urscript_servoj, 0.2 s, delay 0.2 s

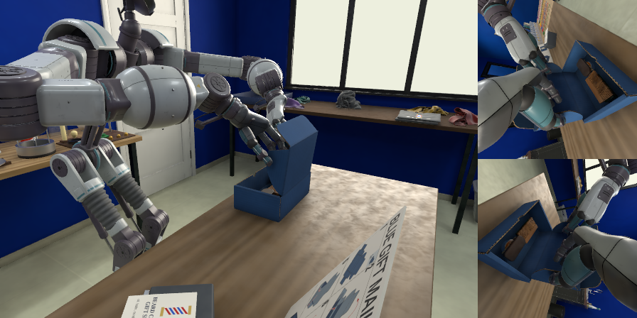R joints 101 64 -82 127 40 -50 -5, 708 -204 180, 62 -29 -73, 39 92 -4, 31, tips 21 30 155, 30 81 154, 6 82 155. L joints 110 39 -91 111 60 -38 -30, 752 -47 179, 68 -6 -73, 14 99 4, 31, tips 21 -29 155, 30 -81 154, 6 -81 155. Torso joints 439. Base. Camera 853 -1024 461, -27 90 -33, 96 29 1
servoj([1.7597, 1.1193, -1.4357, 2.2159, 0.7018, -0.8803, -0.0920]) # right
rq_move(188) # right
set_thumb([0.021, 0.030, 0.155]) # right
set_index([0.030, 0.081, 0.154]) # right
set_middle([0.006, 0.082, 0.155]) # right
servoj([1.9210, 0.6865, -1.5925, 1.9391, 1.0437, -0.6580, -0.5167]) # left
rq_move(189) # left
set_thumb([0.021, -0.029, 0.155]) # left
set_index([0.030, -0.081, 0.154]) # left
set_middle([0.006, -0.081, 0.155]) # left
set_torso([0.439])
set_base([0.000, 0.000, 0.0000])

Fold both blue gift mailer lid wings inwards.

servoj([1.7530, 1.3197, -1.4634, 2.2576, 0.9047, -0.5588, -0.3507]) # right
rq_move(243) # right
set_thumb([0.022, 0.049, 0.150]) # right
set_index([0.030, 0.073, 0.153]) # right
set_middle([0.006, 0.078, 0.153]) # right
servoj([1.9815, 0.8341, -1.6770, 1.9338, 1.5980, -0.4484, -1.0962]) # left
rq_move(249) # left
set_thumb([0.023, -0.052, 0.148]) # left
set_index([0.030, -0.071, 0.152]) # left
set_middle([0.006, -0.076, 0.152]) # left
set_base([0.000, 0.000, 0.0002])
